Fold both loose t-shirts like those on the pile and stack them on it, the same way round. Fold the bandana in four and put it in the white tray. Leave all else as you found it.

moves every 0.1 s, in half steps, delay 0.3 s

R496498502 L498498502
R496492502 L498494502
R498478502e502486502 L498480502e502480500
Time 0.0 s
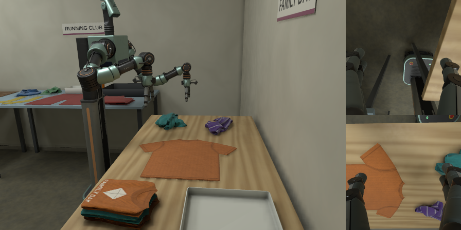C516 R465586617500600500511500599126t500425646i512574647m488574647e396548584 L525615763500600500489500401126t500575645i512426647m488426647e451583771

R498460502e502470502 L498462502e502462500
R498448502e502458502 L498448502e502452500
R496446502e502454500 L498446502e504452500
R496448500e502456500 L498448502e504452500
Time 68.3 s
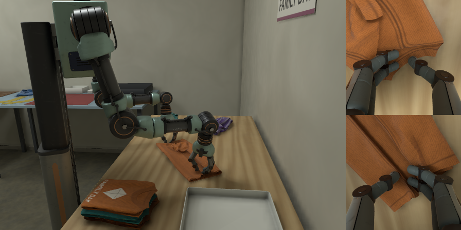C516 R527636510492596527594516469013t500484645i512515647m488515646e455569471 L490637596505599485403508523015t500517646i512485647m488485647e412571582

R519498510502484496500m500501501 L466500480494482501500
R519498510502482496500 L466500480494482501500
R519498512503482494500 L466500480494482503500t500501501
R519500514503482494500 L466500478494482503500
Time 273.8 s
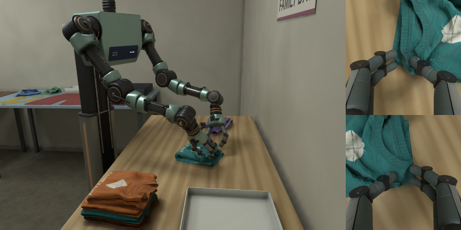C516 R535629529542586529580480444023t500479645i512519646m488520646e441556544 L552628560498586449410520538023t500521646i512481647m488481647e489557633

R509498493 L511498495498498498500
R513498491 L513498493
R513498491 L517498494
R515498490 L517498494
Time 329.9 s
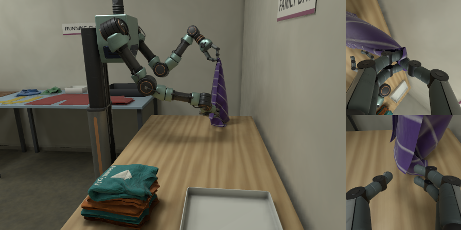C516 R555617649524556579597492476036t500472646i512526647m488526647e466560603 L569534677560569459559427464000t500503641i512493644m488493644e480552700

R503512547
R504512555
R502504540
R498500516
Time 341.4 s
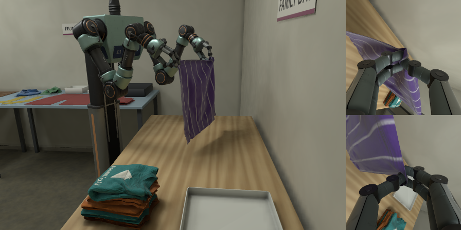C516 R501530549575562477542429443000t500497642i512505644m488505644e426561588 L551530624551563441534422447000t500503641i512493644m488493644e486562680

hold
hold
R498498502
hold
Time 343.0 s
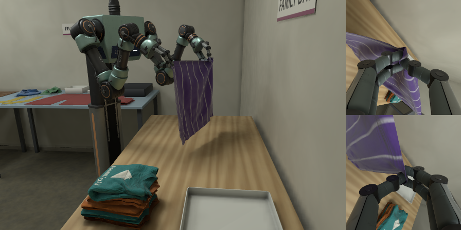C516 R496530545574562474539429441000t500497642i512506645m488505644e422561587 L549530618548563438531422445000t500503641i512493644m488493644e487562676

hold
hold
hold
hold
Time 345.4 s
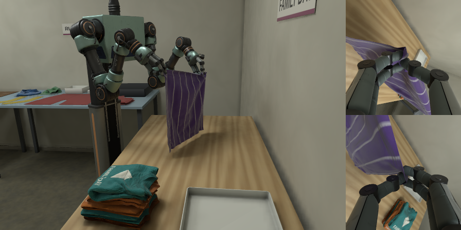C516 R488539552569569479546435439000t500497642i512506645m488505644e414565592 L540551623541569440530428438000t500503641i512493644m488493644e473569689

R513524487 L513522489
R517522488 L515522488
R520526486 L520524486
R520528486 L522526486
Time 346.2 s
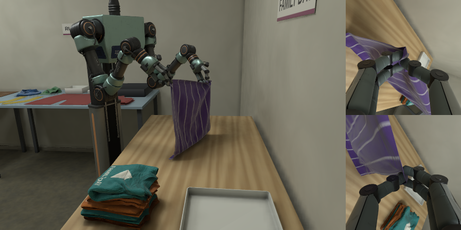C516 R495550547569569479546436439000t500497642i512506645m488505644e411567594 L547562619541569441531428437000t500503641i512493644m488493644e472569691

R548548465496500498500 L546548465496494500500
R548548463494500497500 L546550465498494500500
R548548465 L548550465498494500500
R544546466496502498500 L544546466496494500500
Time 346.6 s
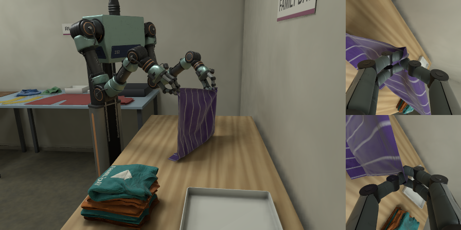C516 R502559542569568477545434440000t500497642i512506645m488505644e411567594 L554570613543568441533427440000t500503641i512493645m488493644e473569689

R539542470496502498500 L541542470496494498500
R537540472494502497500 L537540472496496498500
R537538474494502497500 L537540474496496498500
R537538474494502497500 L537538474496496498500
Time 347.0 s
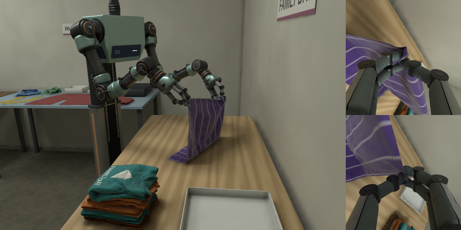C516 R513571533570567475544432442000t500497642i512506645m488505644e414565591 L566582605545567441536426443000t500503641i512493645m488493644e477567685

R537538474494502497500 L537538474496494498500
R535538474496502498500 L535538474496494498500
R533536475496500498500 L533536475498496496500
R533536475494500497500 L533534475498496496500
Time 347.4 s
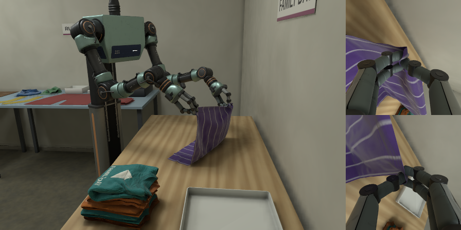C516 R522579527571565471542429444000t500497642i512506645m488505644e418564589 L574591599548565441536424446000t500503641i512493645m488493644e482565681

R533534477494502497500 L533534475496496498500
R533534477496502496500 L533534477496496498500
R531532477496502498500 L530532479496496498500
R526530479494502497500 L528530479496496498500
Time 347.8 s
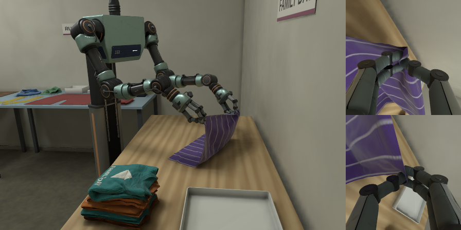C516 R529587521571563469541427446000t500497642i512505645m488505644e422561586 L582599593551563441536422449000t500503641i512493645m488493644e487562676

R515516488 L518518486
hold
R498496502
hold
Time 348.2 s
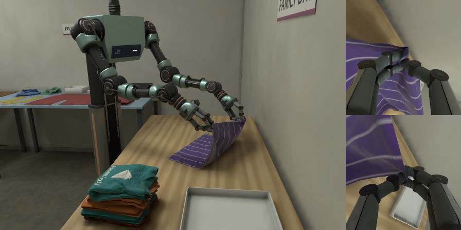C516 R536594517572561466539424447000t500497642i512505645m488505644e427557582 L588605589554560441537420452000t500503641i512493645m488493644e494556671

hold
hold
hold
hold
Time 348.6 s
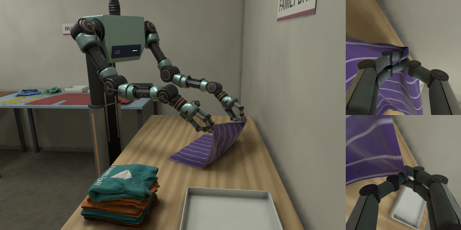C516 R536594517572560466539424448000t500497642i512505644m488505644e428557582 L589606588554560441537420452000t500503641i512493645m488493644e495556671

hold
hold
hold
R485498510500500502500 L487498513502498500500
R474498521500498504500 L476498522504498502500
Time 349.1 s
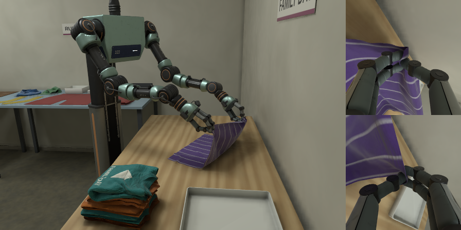C516 R536595516572560466539424448000t500497642i512505644m488505644e428557582 L589606588554560441537420452000t500503641i512493645m488493644e495556671

R467498529499498506500 L467498527504498502500
R465496530499498506500 L467494527504498502500
R465500530499500506500 L467498529504498504500
R463502530497500508500 L469498527504498504500
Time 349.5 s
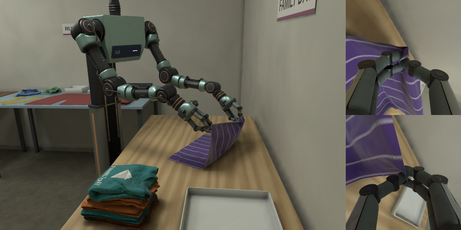C516 R534595518571561466540425448000t500497642i512505645m488505644e426558584 L587606590554562442538421451000t500503641i512493645m488493644e492558672

R462506532499498508500 L469502529506498505500
R460512534501498508500 L467506529507498507500
R456520536503498510500 L465512528507498507500
R454526537501498510500 L463516530505498507500
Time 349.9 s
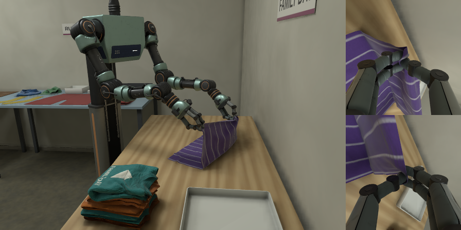C516 R526595525568565466545426449000t500497642i512505645m488505644e421562590 L579606596553565445541424450000t500503641i512493645m488493644e486562676

R454530537501498510500 L463522530505498507500
R456534537501500510500 L463526530507498507500
R456538536503500510500 L465528528507498507500
R456544536505498509500 L465532530505498509500
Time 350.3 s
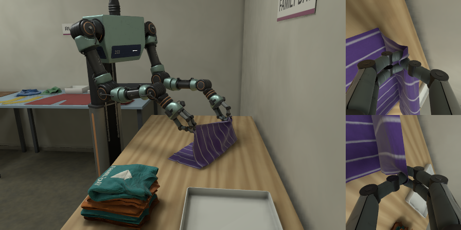C516 R518599532565569468550430449000t500498642i512505645m488505644e415566596 L573609601551569449545428447000t500503641i512493644m488493644e480565680

R458548534505498509500 L465536528505498509500
R458554534503498508500 L465540528505498509500
R463552530503498508500 L469538525505498509500
R465550526503500508500i500485493 L473538525505498509500
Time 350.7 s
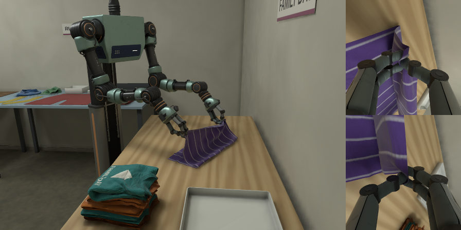C516 R508609540560575470555435448000t500498642i512506645m488505644e409568603 L565616608547575453550434444000t500503641i512493644m488493644e474567683

R471544523505500509500 L478532520505498509500
R476542522505498509500 L480530516505500509500
R478536518505498507500m500486493 L485524512503500508500
R480534514505498507500 L487524513503498508500
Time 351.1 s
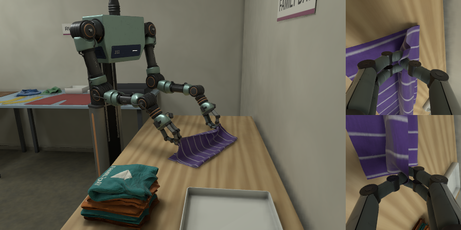C516 R500620546555579472559440447000t500498642i512505645m488505644e404569608 L559624614543579456555439443000t500503641i512493644m488493644e470569686

R485532512505500507500 L489522511505498509500
R487528511505500507500 L491518509505500509500
R493516507504500504500 L495508506
hold
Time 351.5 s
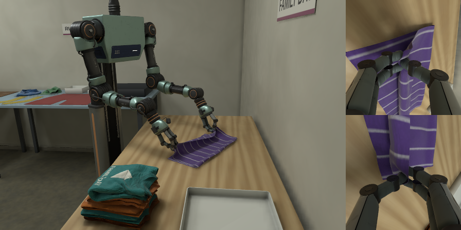C516 R496628549551583476563445445000t500498642i512505645m488505644e402570609 L555630616538583459559444442000t500503641i512493644m488493644e470569688

hold
hold
hold
hold
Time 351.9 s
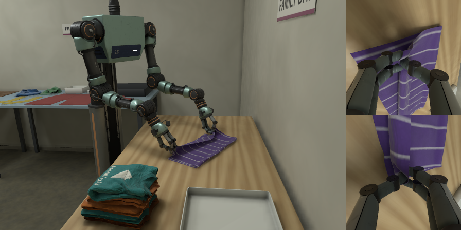C516 R495631550549584478565448444000t500498642i512505645m488505644e402570609 L555632617535585460560447441000t500503641i512493644m488493644e471569687

R498498500
hold
R498496500 L500496500
R516480484498500496500 L511484487496500496500
R536460464495500491500 L527470471495500491500
R550448451493502489500 L536460462493500487500
R550450451493502489500 L534460461493502487500
R551446451493502487500 L532460465491502487500
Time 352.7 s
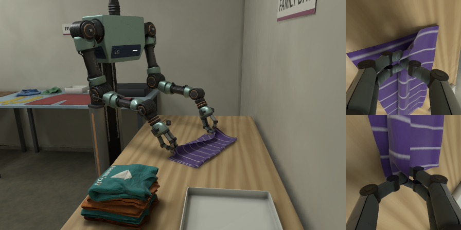C516 R497629548550583477564446445000t500498642i512505645m488505644e402570608 L556630615537583459559445441000t500503641i512493644m488493644e471569687

R549446453493502487500 L529460469491502489500
R551444455493502487500 L527460471491502489500
R553442453495502487500 L527460471493502489500
R560436450497502490500 L529458471493502489500
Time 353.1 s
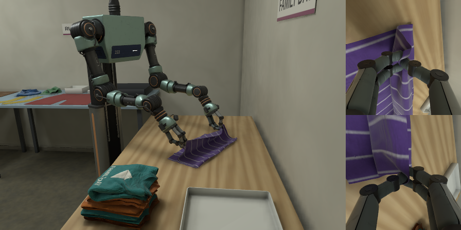C516 R509618538557578473558439446000t500498642i512505645m488505644e409568600 L564622607544578454554437444000t500503641i512493644m488493644e475567682

R562436450497502490500 L529458471495502491500
R561436452497502490500 L529460475493502491500
R553444459497502490500 L524464478493502491500
R540452468495502489500 L518470486493502491500
